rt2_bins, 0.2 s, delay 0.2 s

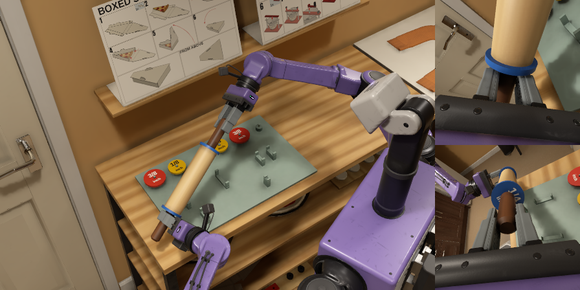R 574 -108 263, 3 86 -51, 87 -27 -41, 27. L 586 154 110, 94 -19 -27, -33 -47 -82, 27. Base. Camera -110 776 1365, 43 -54 -73, -81 -59 -4

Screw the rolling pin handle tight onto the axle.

0 128 127 128 123 201 83 198 128 128 128 128 128 128 209 128 128 128
